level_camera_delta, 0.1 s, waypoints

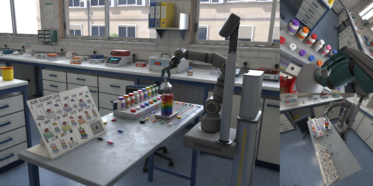R 183 342 1797, 0 100 0, -67 0 74, 17, tips 13 23 104, 17 52 105, 3 52 105. Base. Camera 606, 0 24 97, 100 -1 0

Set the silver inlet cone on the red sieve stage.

R513507496500499499486t502520493i500486495m501493497 B500499500
